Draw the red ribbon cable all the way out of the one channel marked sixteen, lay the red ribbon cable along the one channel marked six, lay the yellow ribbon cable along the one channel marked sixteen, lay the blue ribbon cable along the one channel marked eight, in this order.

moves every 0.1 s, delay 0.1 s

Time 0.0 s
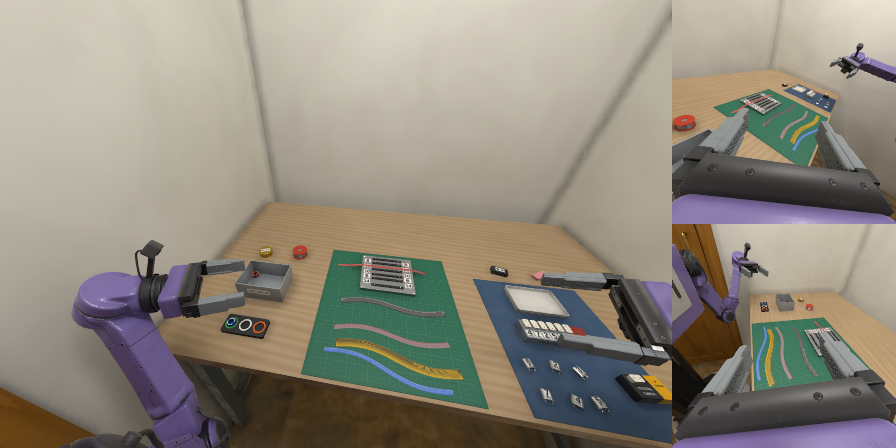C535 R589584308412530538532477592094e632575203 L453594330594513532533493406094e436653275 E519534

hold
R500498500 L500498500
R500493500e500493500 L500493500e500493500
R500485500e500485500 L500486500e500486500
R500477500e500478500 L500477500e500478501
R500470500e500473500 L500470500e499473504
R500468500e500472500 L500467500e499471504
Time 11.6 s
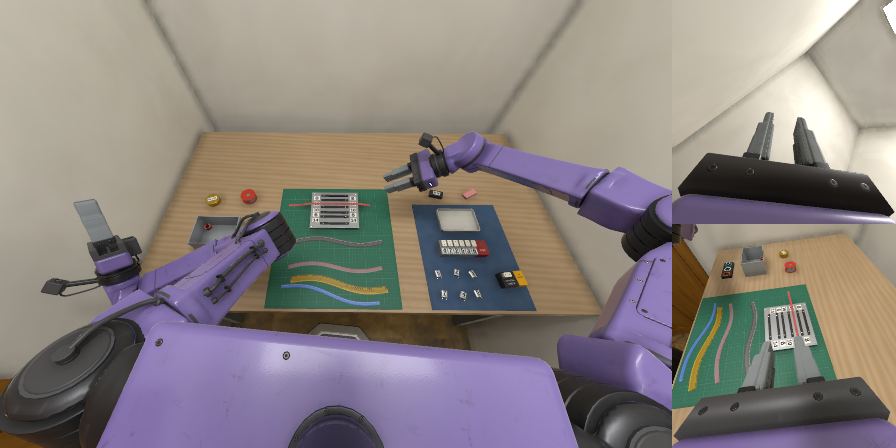C560 R536633357421561506502492600030e615568281 L382590311483424563574448458030e466608301 E505560

R474564523496500490500 L502527511516480464500e495396524
R477562521496500490500 L510529514516480464500e488401514
R481557517497501491500 L517530516515481463500e484407505
R487548512497501492500 L522530516515481463500
R492537508498501494500 L524530513515481463500
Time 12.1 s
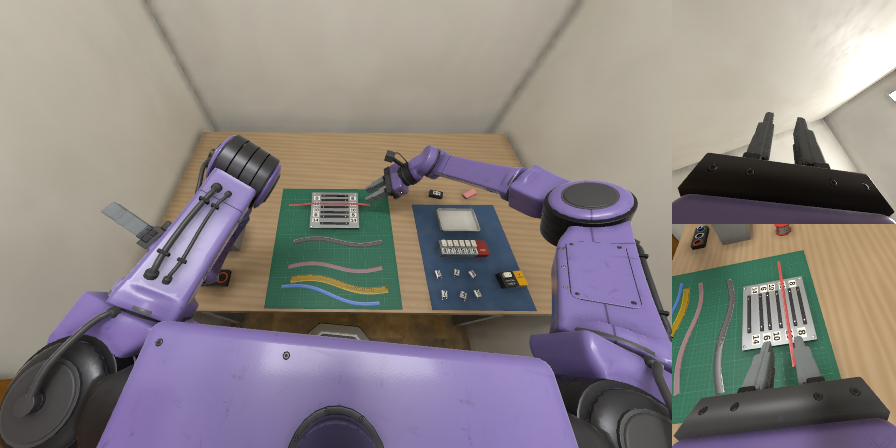C561 R526659365430571501500499600030e595580296 L385603316429438532550423461030e464564310 E505560

R496525504 L526530512515481464500
R499514502 L527530511514481463500
L529529511513481463500
R500502501500500499500 L532529511513481462500
L534528511513481462500
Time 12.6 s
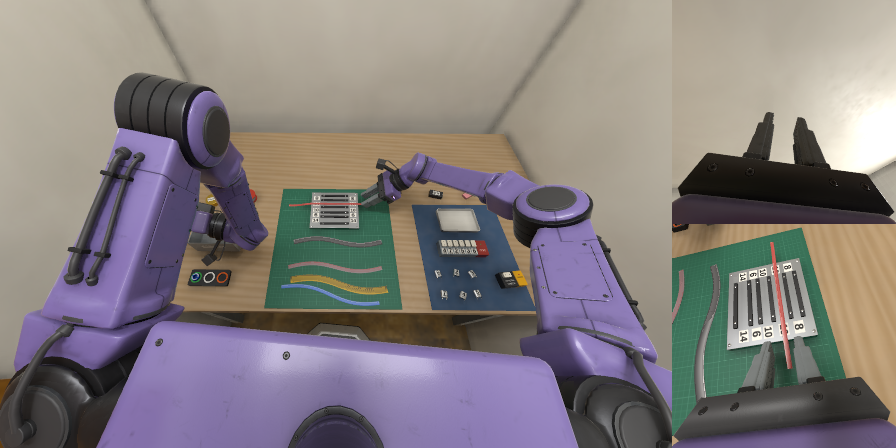C560 R525666366432573501501500600030e590584298 L396615321402478502519413454030e451544307 E505560

R500500500 L534528510513480462500
L535527511513480462500
L537526511513480462500
L540525512512480461500
L541524512512480461500
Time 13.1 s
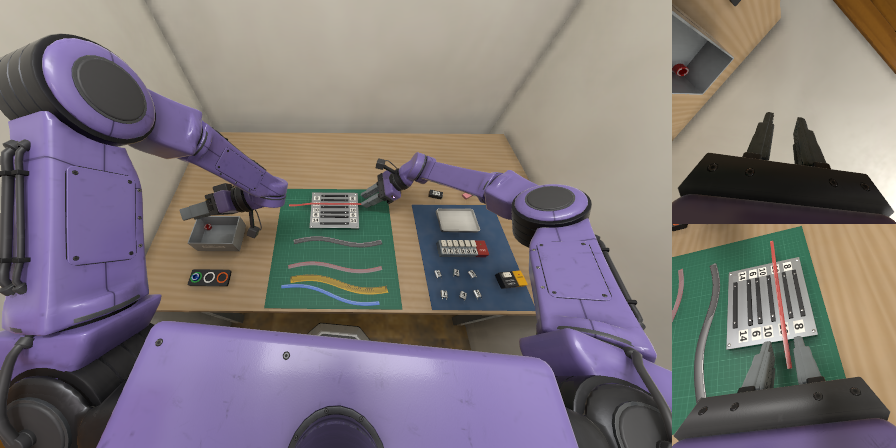C560 R525666366432574500501500600030e590584298 L411625325407530477489421440030e432537304 E505560

L543523513512480461500
L544522514512480462500
L548522517511479462500
L553523522510479462500
L557524528510479461500
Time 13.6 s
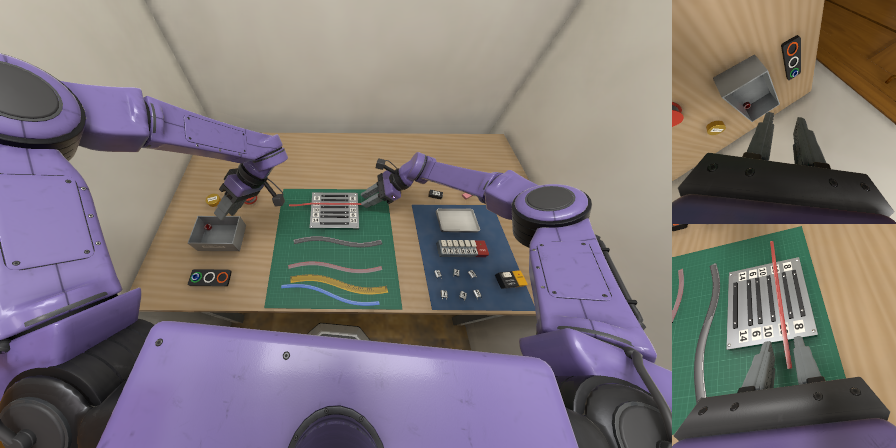C560 R525666366432574500501500600030e590584298 L430633332443575466470443424030e414542302 E505560

L559526533510478461500
L558528537510478461500
L556530539510478461500
L553532541510478461500
L550534543510478461500
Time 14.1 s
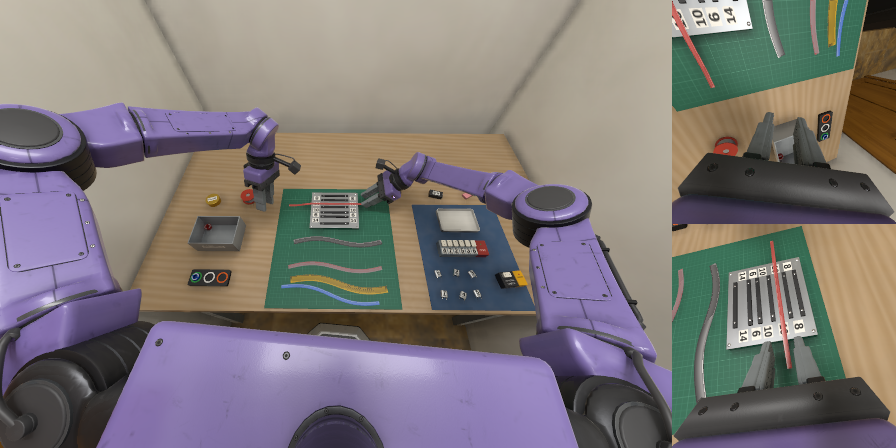C560 R525666366432574500501500600030e590584298 L453643347498595469470470409030e405558304 E505560

L547537543510478461500
L543540542510478461500
L537542538510479463500
L528543531509480467500
L519540522507483473500
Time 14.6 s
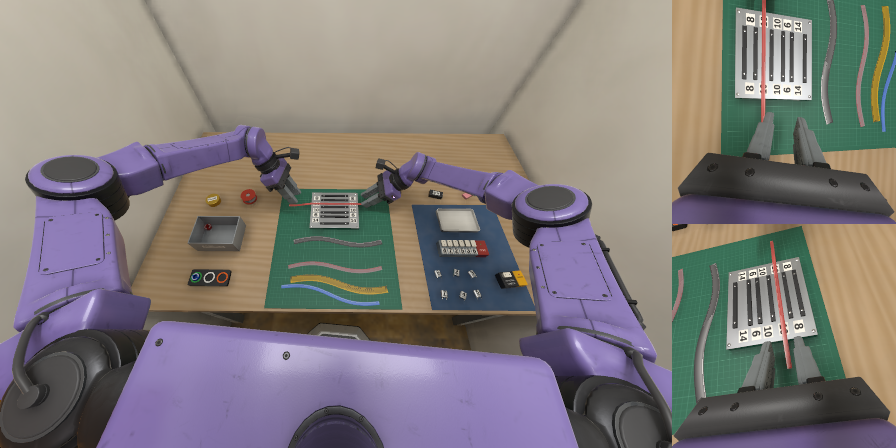C560 R525666366432574500501500600030e590584298 L471657363551585488487493401030e401578303 E505560

L510534513506486479500
L504525506504490486500
L500516502502494492500
hold
hold
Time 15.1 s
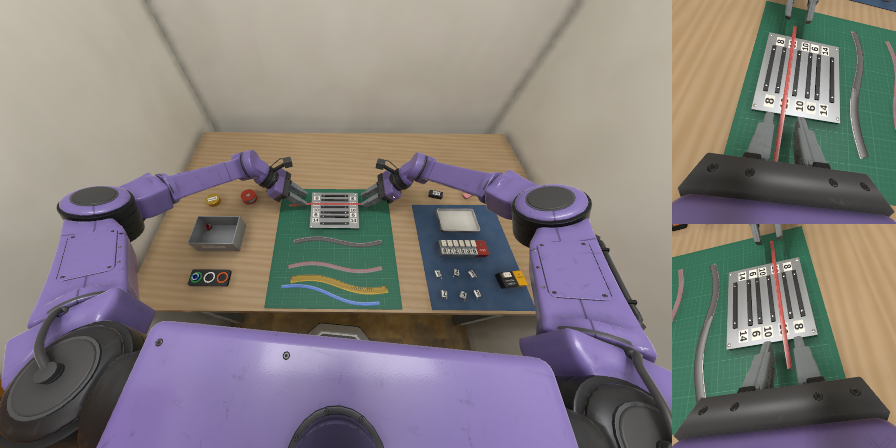C560 R525666366432574500501500600030e590584298 L473665367567574500499500400030e399589301 E505560

L500503498
hold
hold
R500505501500502500488 L501507501500499500488
R500511502500503500500 L502512503
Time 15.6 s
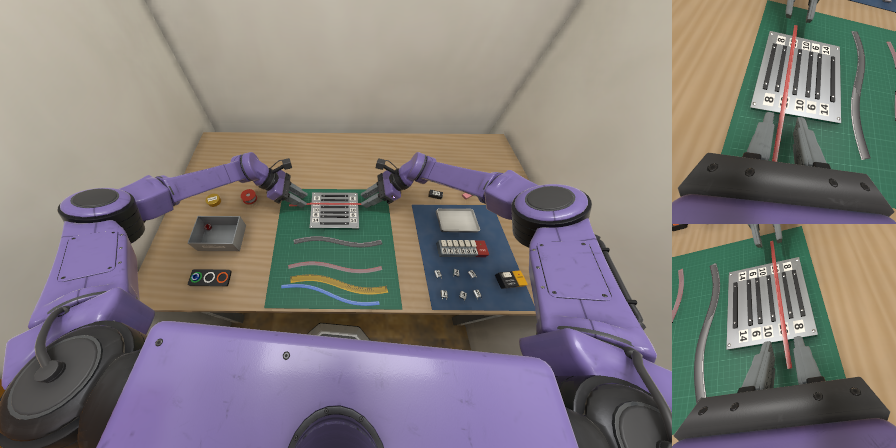C560 R525666366432574501501500600025e590584298 L473666366567574500500500400018e399589301 E505560

R500514502e499514498 L502515503
R500514502500502500500e499515497 L501514502
R500511501 L500511500
R500508500 L500508499
hold
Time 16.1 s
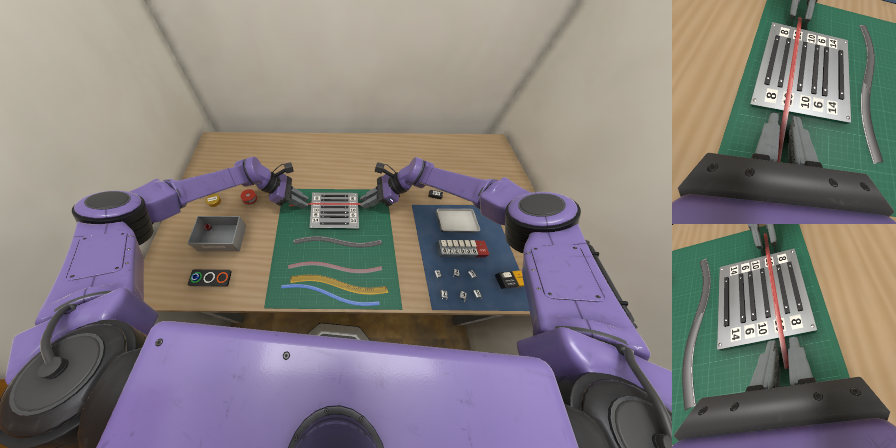C560 R525671367432574502504500600018e589589297 L474671367568574500500500400018e401592301 E505560

hold
hold
R500500500500500500482 L500500500500500500482
L500500500
hold
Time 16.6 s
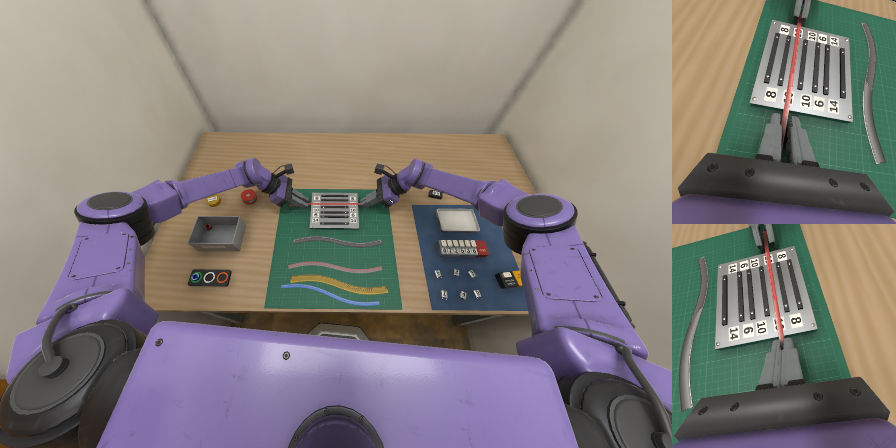C560 R525671367433574502504500600000e589590297 L474672367568574500500500400000e401592301 E505560

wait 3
R500497500 L500497500
R500493500 L500493500
R501486500501499500500 L500487500
R501481499501498500500 L500482500500501500500
R501480499 L499479499
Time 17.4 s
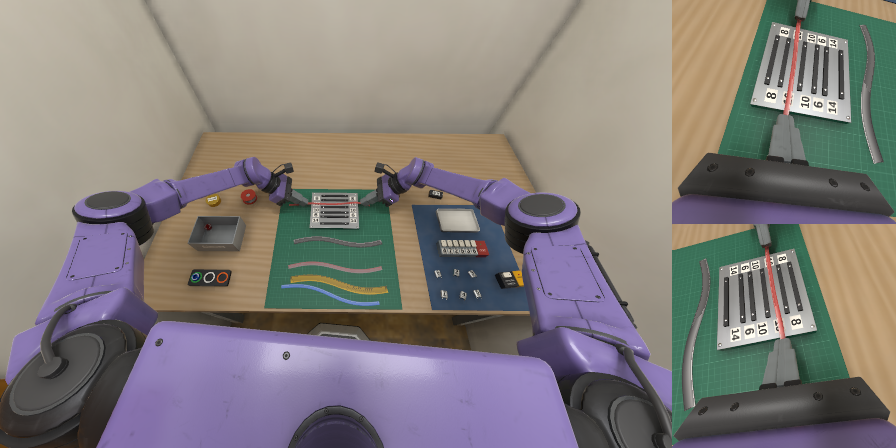C560 R525669367433574502503500600000e590588297 L474669367568574500500500400000e400591301 E505560

R501481500500498500500 L499481499
R501487499 L499487500500501500500
hold
hold
hold
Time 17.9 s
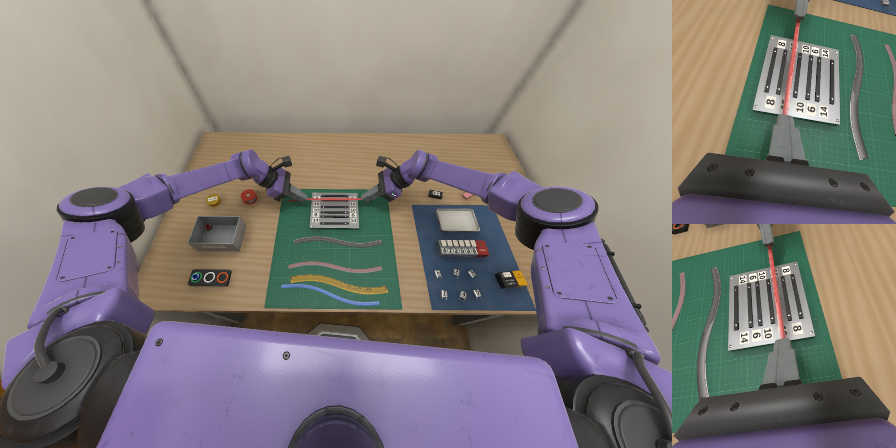C560 R526663367432574501501500600000e592585297 L474664367568574499499500400000e399588301 E505560

hold
R500500492 L500499492
R500500484500500501500 L500499483500500499500
R501501474 L500501474
R501503469 L500503469
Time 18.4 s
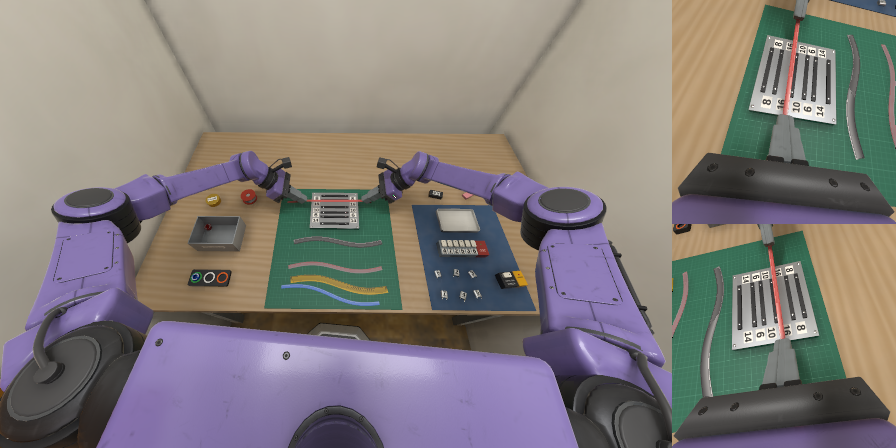C561 R526664363432573501501500600000e595584295 L474664363568573499499500400000e396588299 E505560

R502505472500500501500 L500505472500500499500
R501507478 L500506478
L500505487
R501504494
hold
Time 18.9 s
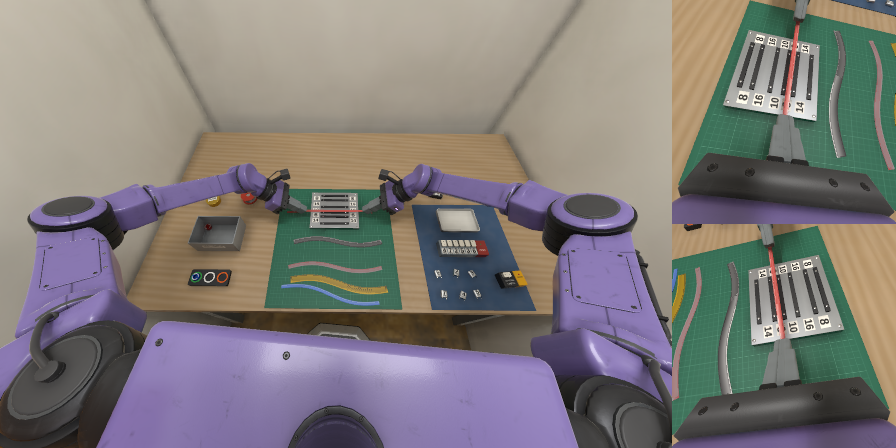C560 R526665355431573501501500600000e601583292 L474666355569573500499500400000e392588295 E505560

hold
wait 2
R501505500 L499506500
R501511500 L499512500
R501515500 L499515500
R500515500 L499515500
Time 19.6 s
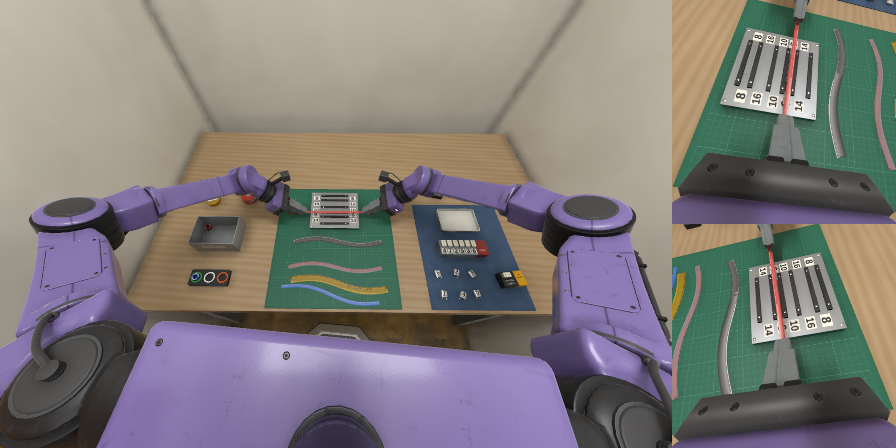C560 R526667355431573501501500600000e601584293 L474667355569573499499500400000e392589295 E505560

R500512500 L499512500
R500508500500500500514 L500509500500500500514
hold
L500502500
hold
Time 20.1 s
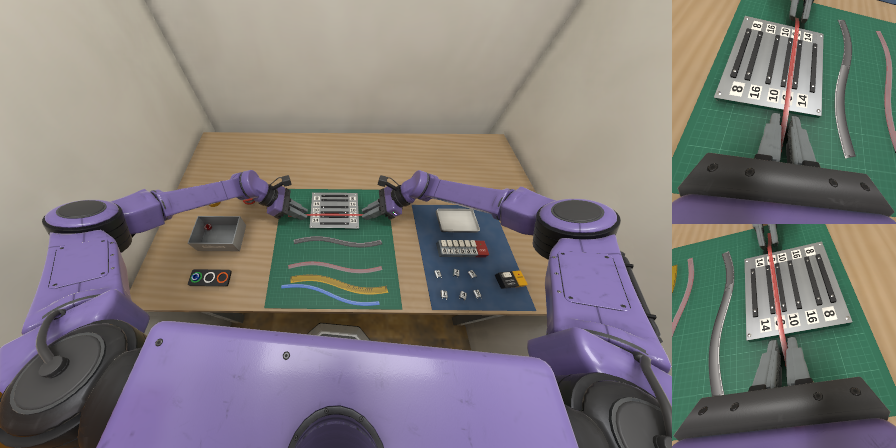C560 R526671355431573501501500600014e600587293 L474672355569572499499500400014e393591296 E505560

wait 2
R502490496e505489499 L499490497e495491498
R504480491500499500500 L497480494500499500500e489486494
R507470478500499501500 L496471483500498499500e480480486
R508468464500498502540 L495468470500498499540
R508471448500497502500 L497471456500498498500
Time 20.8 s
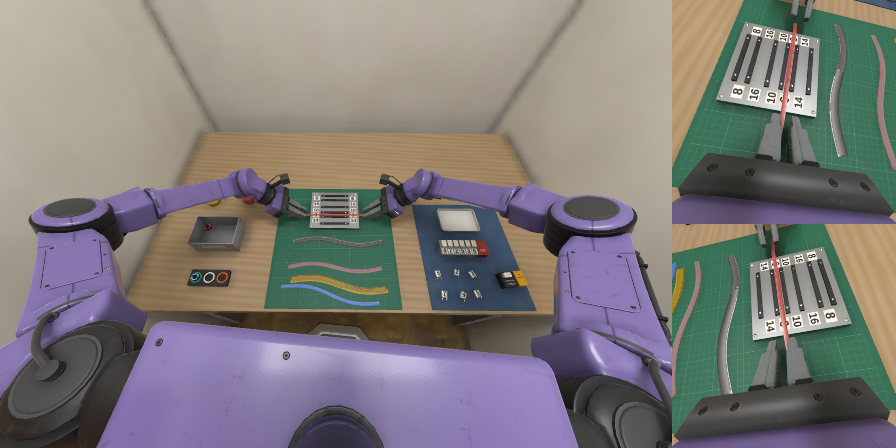C561 R527665351431572501501500600014e605580290 L473666352569572500500500400014e388586292 E505560

R508478438500497502500 L498477446500497498500
R507486431499497502500 L500485440500497498500
R506492427499497503500 L501491436500497498500
R505498426499497503500 L502497435500498497500
R505502426499497503500 L502501434500498497500
